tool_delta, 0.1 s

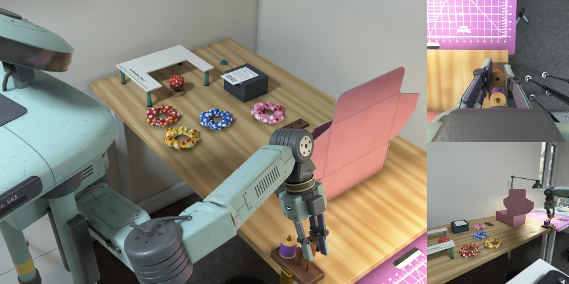R 212 840 727, 24 92 -31, -81 1 -59, 24. Base. Camera 943, -1 60 80, 100 1 0

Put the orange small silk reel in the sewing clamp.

R490501522500500500492 B500500500
